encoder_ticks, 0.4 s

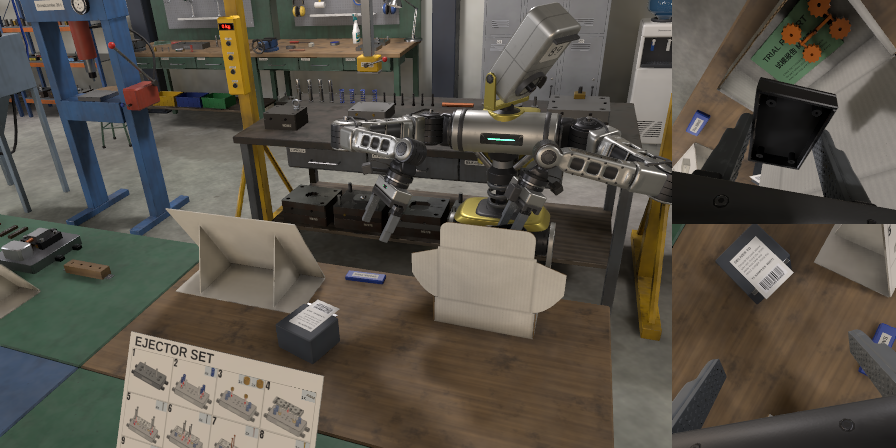R joints 101 42 -91 101 -108 103 -76, 508 -246 272, 31 -36 -88, -75 -66 0, 110. L joints 82 42 -70 124 -95 83 19, 384 63 244, 19 -35 -92, 88 47 0, 53. Torso joints 480. Base. Camera 1690 191 939, -81 -37 -46, -38 92 -8
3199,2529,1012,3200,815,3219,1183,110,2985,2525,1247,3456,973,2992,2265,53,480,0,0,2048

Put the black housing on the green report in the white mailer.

3199,2529,1012,3200,815,3219,1183,110,2906,2427,1185,3330,935,2917,2015,42,480,0,0,2048
